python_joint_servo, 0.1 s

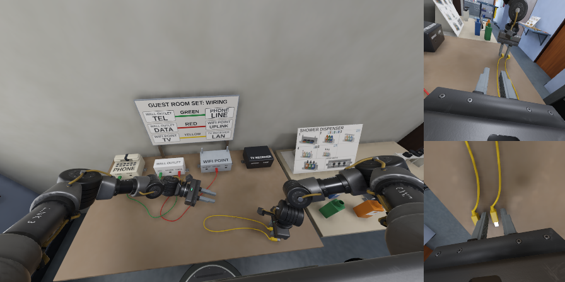R joints 61 49 -117 119 -53 -39 -104, 286 -309 866, 0 0 -100, 97 -24 0, 28. L joints 61 22 -116 81 3 35 -130, 419 -43 966, -25 -93 -26, -97 26 0, 23. Torso joints 921. Base. Camera 132 -9 1620, 71 -7 -70, -10 -99 0
right.servo_j([1.064, 0.848, -2.038, 2.085, -0.923, -0.684, -1.814])
right.gripper.move(0.028)
left.servo_j([1.057, 0.379, -2.022, 1.405, 0.061, 0.607, -2.269])
left.gripper.move(0.023)
torso.move(0.921)
base.move(0.000, 0.000, 0.000)

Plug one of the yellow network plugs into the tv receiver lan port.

right.servo_j([1.064, 0.848, -2.038, 2.083, -0.922, -0.683, -1.816])
right.gripper.move(0.000)
